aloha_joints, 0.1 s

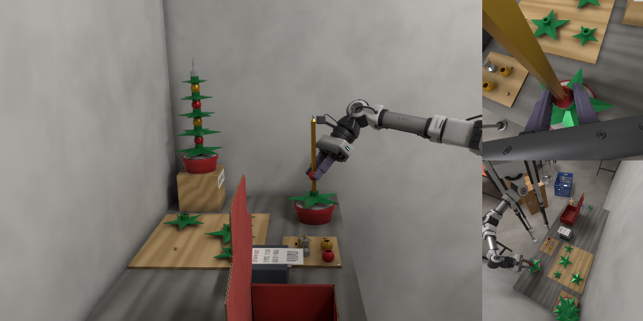R joints 65 75 -79 78 -67 76 -64, 827 -118 130, 22 67 -71, 95 -30 0, 30. Torso joints 663. Base. Camera -64 919 512, 74 -63 -24, -66 -75 -4
[1.130, 1.317, -1.378, 1.362, -1.169, 1.324, -1.117, 0.27, 0.663, 0.000, 0.000, 0.000]

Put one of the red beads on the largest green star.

[1.128, 1.282, -1.401, 1.346, -1.191, 1.302, -1.149, 0.18, 0.663, 0.000, 0.000, 0.000]
